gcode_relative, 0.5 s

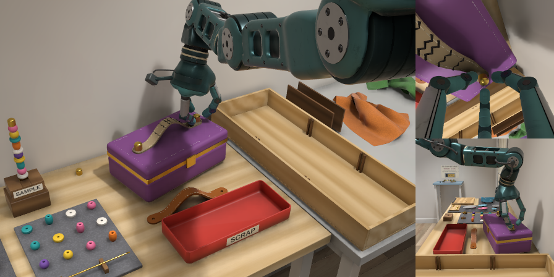R 569 -305 123, 11 -26 -96, 22 -94 28, 27, tips 0 -22 152, 19 11 152, -19 11 153. Base. Camera -95 508 754, 51 -66 -56, -78 -63 3

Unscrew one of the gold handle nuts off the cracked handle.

G91 G1 X0.8 Y0.2 Z-2.7 A2.6 B1.3 C-36.3 S27.0
